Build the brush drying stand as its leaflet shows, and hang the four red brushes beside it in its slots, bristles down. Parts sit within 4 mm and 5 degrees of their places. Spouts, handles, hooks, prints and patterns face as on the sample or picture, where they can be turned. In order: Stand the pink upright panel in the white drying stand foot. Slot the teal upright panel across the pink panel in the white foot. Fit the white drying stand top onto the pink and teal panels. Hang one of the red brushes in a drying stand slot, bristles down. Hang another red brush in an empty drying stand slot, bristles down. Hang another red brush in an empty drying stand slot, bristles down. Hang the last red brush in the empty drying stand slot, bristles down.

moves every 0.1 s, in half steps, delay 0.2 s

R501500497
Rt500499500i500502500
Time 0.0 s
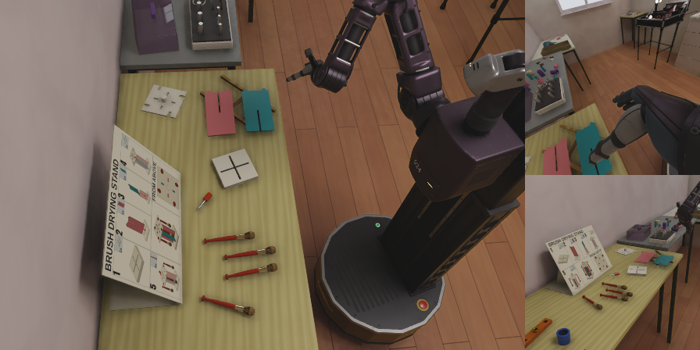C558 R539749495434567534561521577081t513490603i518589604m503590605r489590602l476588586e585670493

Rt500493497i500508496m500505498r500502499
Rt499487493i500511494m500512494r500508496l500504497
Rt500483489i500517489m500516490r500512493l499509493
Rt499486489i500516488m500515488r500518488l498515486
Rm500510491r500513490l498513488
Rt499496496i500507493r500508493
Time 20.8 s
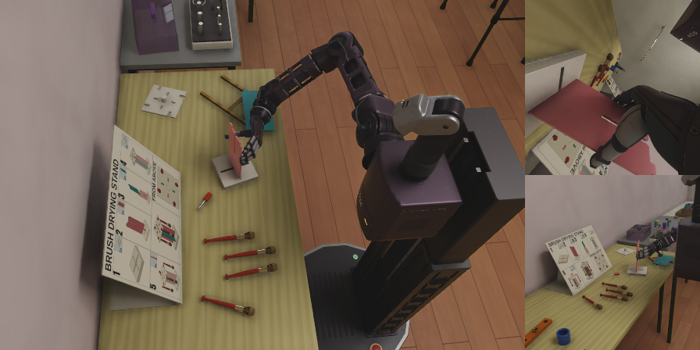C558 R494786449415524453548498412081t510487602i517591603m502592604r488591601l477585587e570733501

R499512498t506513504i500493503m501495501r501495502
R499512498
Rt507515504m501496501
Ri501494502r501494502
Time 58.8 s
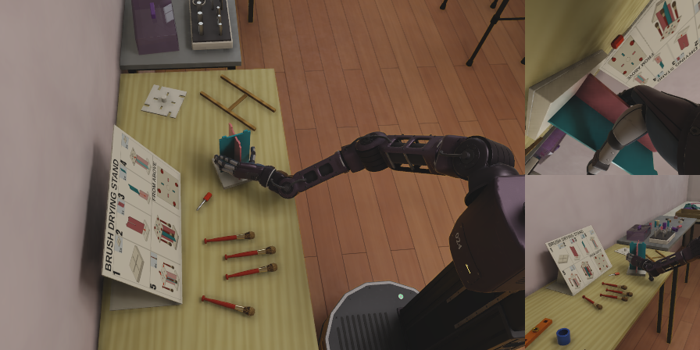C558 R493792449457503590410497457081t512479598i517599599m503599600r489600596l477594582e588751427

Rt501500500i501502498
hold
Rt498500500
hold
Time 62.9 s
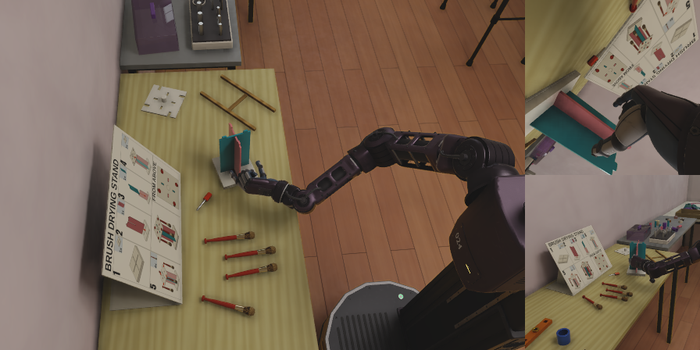C558 R502784432455504589411498455045t512501605i513580606m505537562r492534556l482533551e595751432

R504396486482484485500t500507500i500490500e501424559
R494408477480482484500i500496500
R487426468479482480500t500502500i500495500
R480450465479482480500t500503500
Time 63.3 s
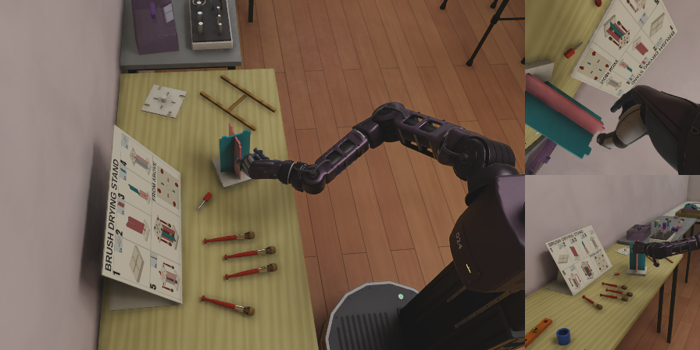C558 R503763430448521583416502446025t512514605i513566606m505537562r492534556l482533551e597734447

R475472464479484482500t500503499i500494499r500500499l500500499
R480490471484488489500t500501500i500498500
R491498484492494494500
Ri500501500
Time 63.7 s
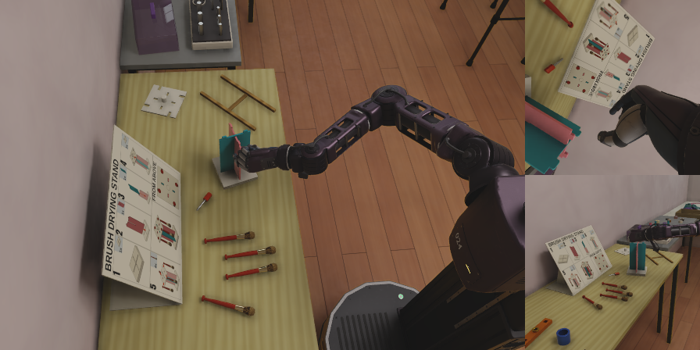C558 R498754423442540571423503436019t513517604i513561605m505537562r492534555l482533550e593729448

Rr500500501
hold
R501498497t500501500
hold
B504496498
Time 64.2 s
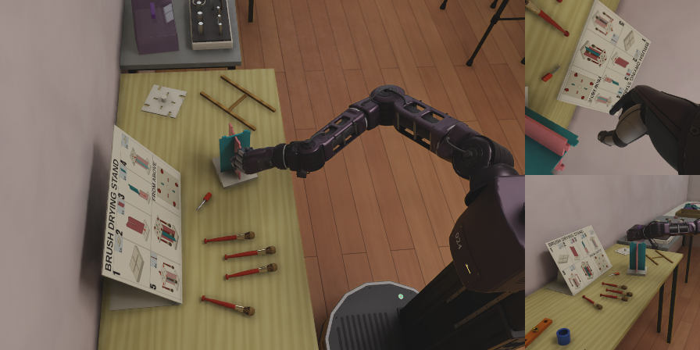C558 R498754422442542570424503435020t513516605i513562605m505537562r492534556l482533550e593729448

B510490495
B518483490
B526476487
B532470483
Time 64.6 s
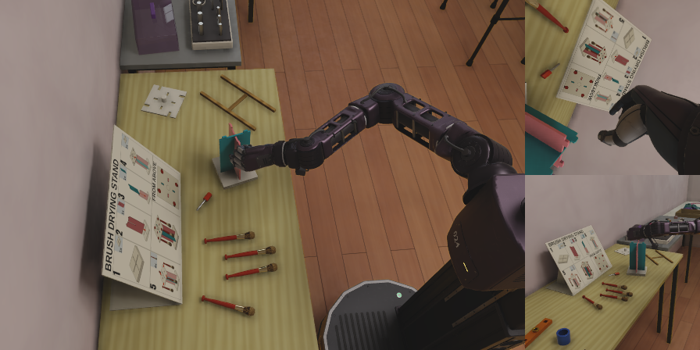C558 R496754427443542570423503436020t513517605i513562605m505537562r492534556l482533550e590729452

B538464480
B541460478
B546455476
B548452474
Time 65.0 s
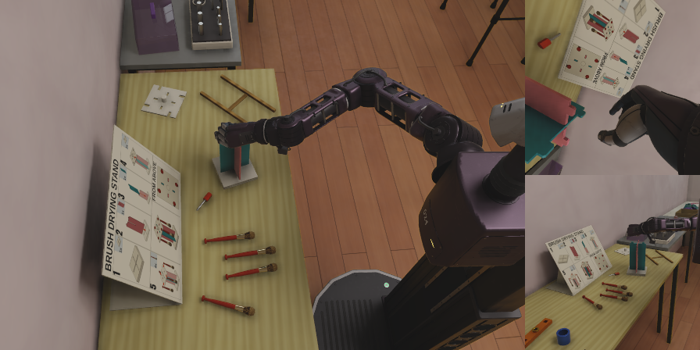C558 R483754449447542573420503440020t513517605i513562605m505537562r492534556l482533550e580729468

B550451473
B550452474
B549453474
B547454475
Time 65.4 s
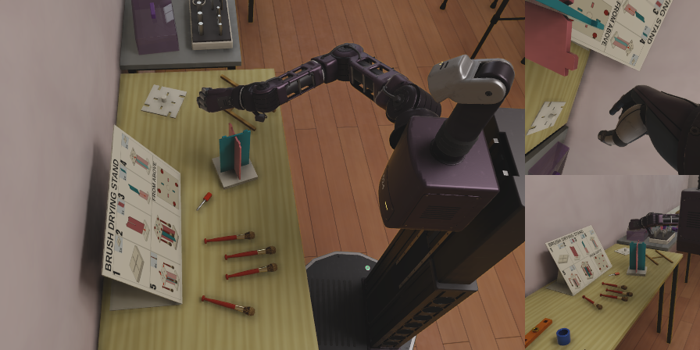C558 R469754480453542577416503446020t513517605i513562605m505537562r492534556l482533550e567729491

B545456476
B541461479
B535466481
B529472484
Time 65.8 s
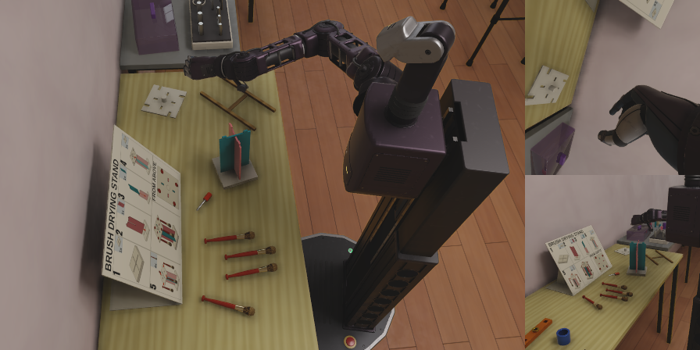C558 R458754509458542580412503452020t513517605i513562605m505537562r492534556l482533550e556729513

B523478488
B516485492
B508493496
hold
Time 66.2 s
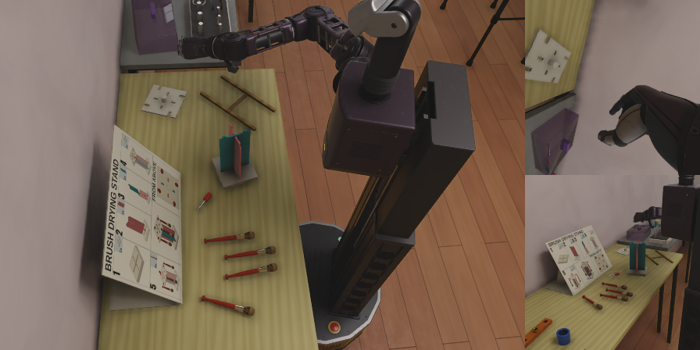C558 R453754525461542582410503456020t513517605i513562605m505537562r492534556l482533550e552729525

hold
hold
hold
R496504499497498499500
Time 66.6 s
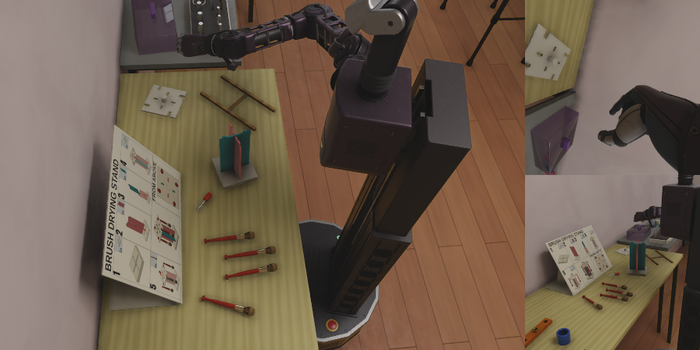C558 R453754525461542582410503456020t513517605i513562605m505537562r492534556l482533550e552729526

R474516492490494495500
R451532480482490491500
R441554473480486490500
R442574471480486490500
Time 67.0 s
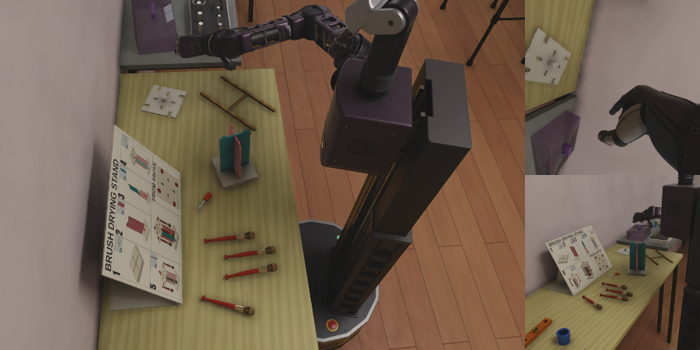C558 R450757524460547579412503453020t513517605i513562605m505537562r492534556l482533550e550729525

R449586475480488492500
R456592477483490493500
R463596483488492496500
R466596486491494497500
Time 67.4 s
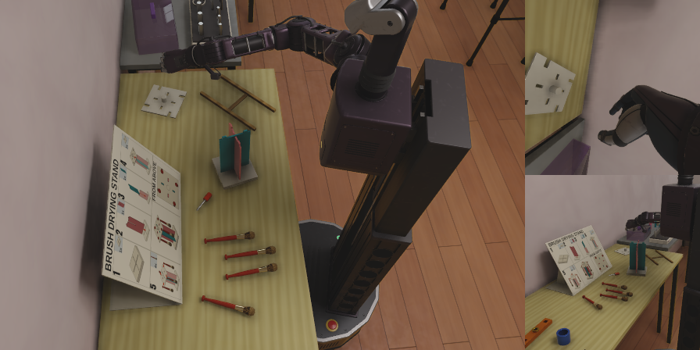C558 R436776518457562566417501445020t513517605i513562605m505537562r492534556l482533550e538737517

R473586490492494496500
R481570494495496497500
R491540497497498499500
hold
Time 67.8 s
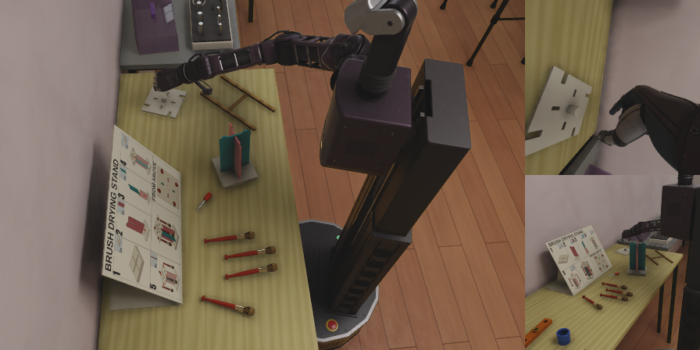C558 R430794516456566561419500441020t513517605i513562605m505537562r492534556l482533550e530742509

hold
hold
R503514497
R503528497498500501500
